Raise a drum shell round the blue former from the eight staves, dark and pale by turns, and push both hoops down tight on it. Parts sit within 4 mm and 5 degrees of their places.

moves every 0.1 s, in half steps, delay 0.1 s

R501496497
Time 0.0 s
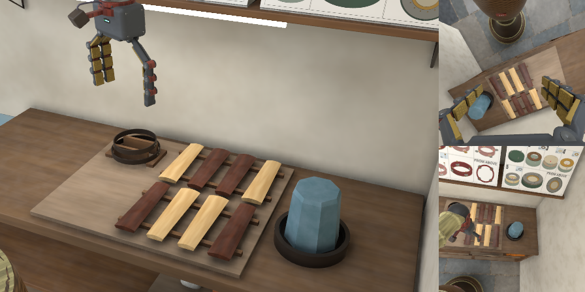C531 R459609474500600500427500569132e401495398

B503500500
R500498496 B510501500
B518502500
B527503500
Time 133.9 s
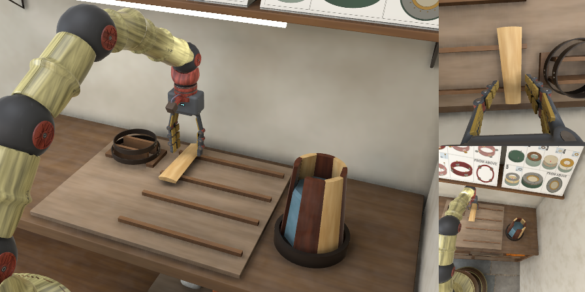C531 R480697568500600501407500537065e441581480

R501518497
R500508496
hold
hold
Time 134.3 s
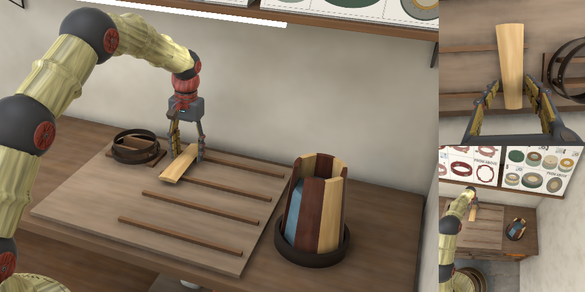C531 R481700568500600501407500537065e441582481

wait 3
R499496498
hold
hold
R499496498
hold
hold
R500496496500498500470
hold
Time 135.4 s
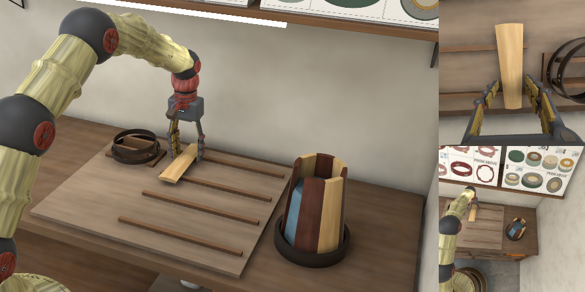C531 R480700568500600501407500537065e441582481

hold
hold
hold
hold
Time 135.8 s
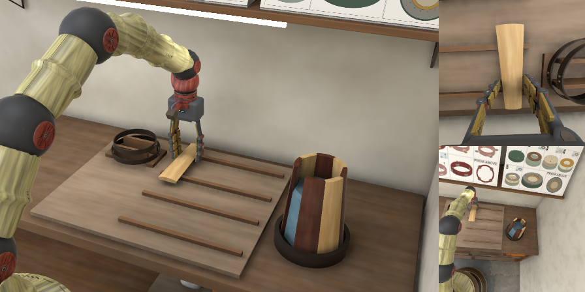C531 R480700568500600501407500537054e441582481

hold
hold
R499488498
R499472498
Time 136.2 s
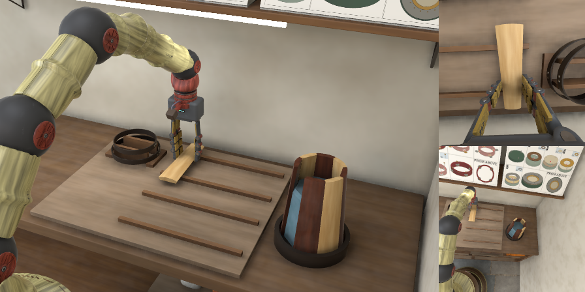C531 R480700568500600501407500537048e441582481

R500452496502502499500
R503436489
R506422475506504499500
R508414455512506497500
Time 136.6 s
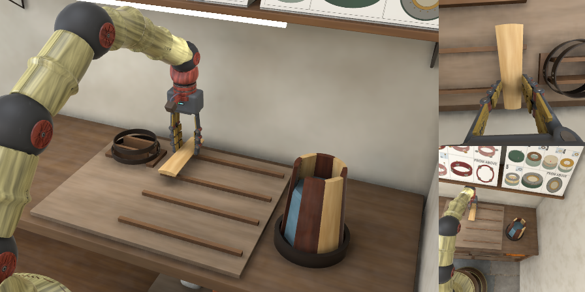C531 R480693567501600501407500537048e440578478

R512418435519510496500e486422425
R518434420520514495500
R522450412522518494500
R523466405524520493500
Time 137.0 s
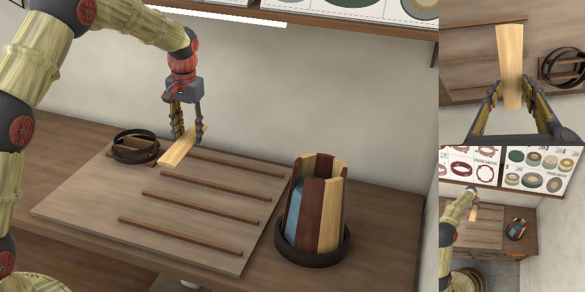C531 R483677555505599514410498544048e436562461

R525470401524520490500
R525476397523522488500
R528482395524524486500
R531488396524526486500
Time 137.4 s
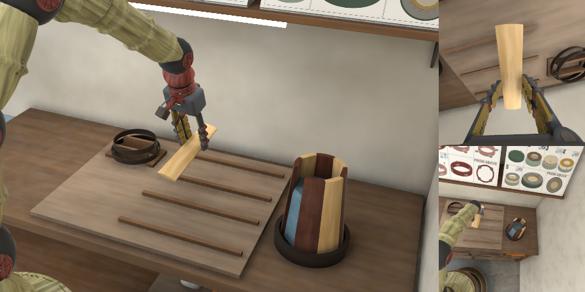C531 R488671535514594531417495556048e429550439

R533490395524528486500
R536494395523530484500
R533496406520526483500
R528496430514520485500
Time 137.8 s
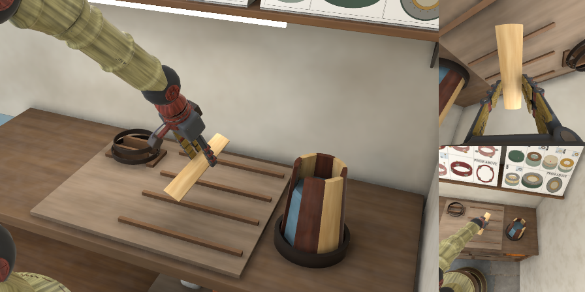C531 R495670514532585543429491570048e421545421

R522496450510514489500
R521498457508512490500
R525498448511514487500
R534496428516520479500
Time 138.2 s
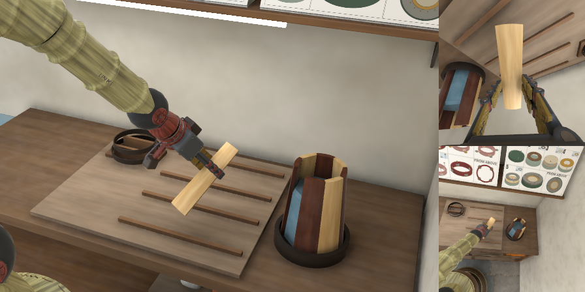C531 R500670502544577546437490577048e416544415

R549494410519528473500
R556496406519530465500
R560496413519528461500
R562496428517524458500
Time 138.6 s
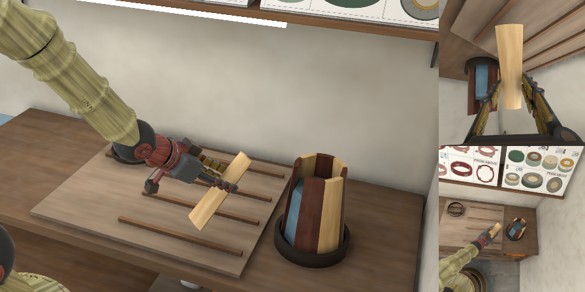C531 R508669487564561547448490585048e415544411

R564494443513520455500
R566494459512516453500
R570494473511512452500
R571498490509508453500
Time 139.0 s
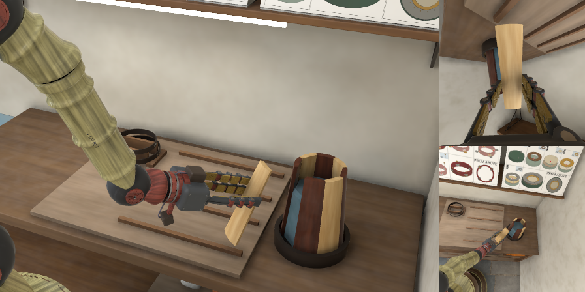C531 R521668475585533542458494590048e426551418

R571502502508506458500
R562508510508504470500
R547510512508502482500
R524506509506500490500
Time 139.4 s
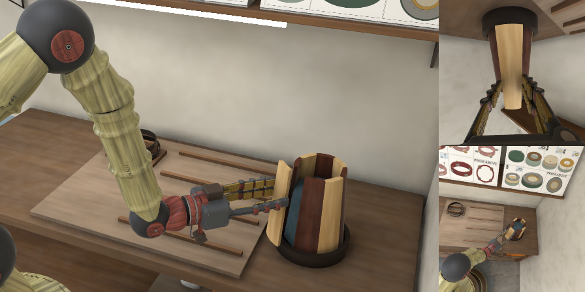C531 R535669474592505539461500592048e445566429

hold
hold
hold
hold
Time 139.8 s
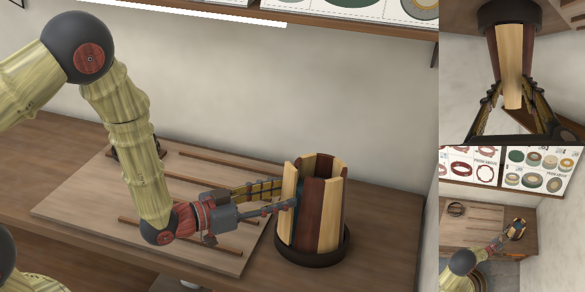C531 R538670476592500539461500592048e450570431

hold
R500498500
hold
hold
R500498500
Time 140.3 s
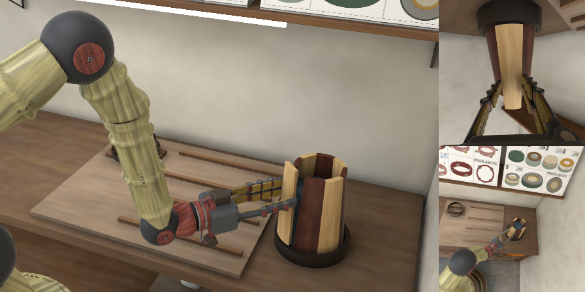C531 R539670476592500539461500592048e450570432

R507496503498500501500
R513494506
R515500505499498503500
R509510504
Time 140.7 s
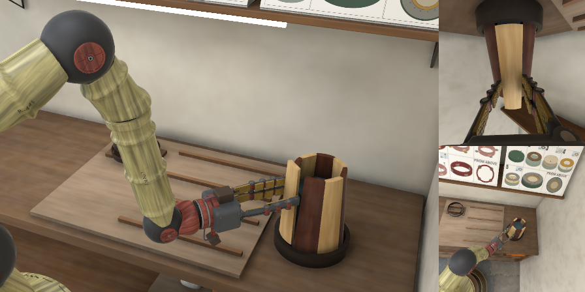C531 R540670477592501539461500592048e450570432

R505516501500500500500
R500518500
R497516499
R496510498
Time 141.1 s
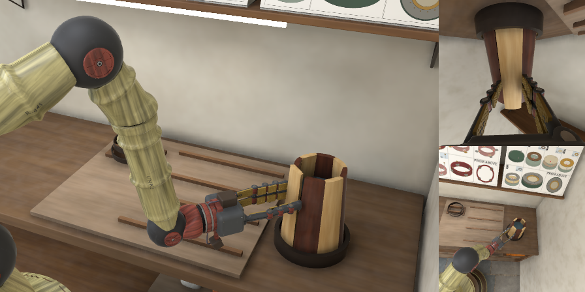C531 R542674478592502539461500592048e453572433

R499502498
hold
hold
R499498498500500500540
R499498498500500500540
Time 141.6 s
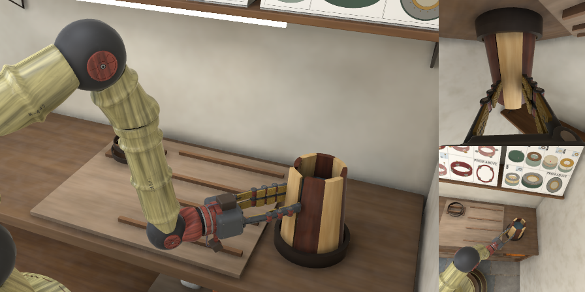C531 R541675477592502539461500592048e454574434

R499498498500500500540
R499498498500500500540
R499496498500500500540
R499496498500500500540
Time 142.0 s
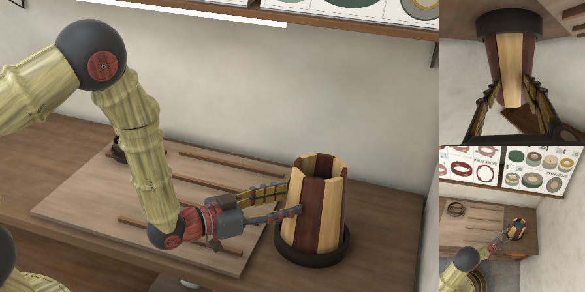C531 R541676477592502539461500592062e454574434

R499496498502500499540
R499496498502500499540
R499498498500500500540
R499496498500500500534
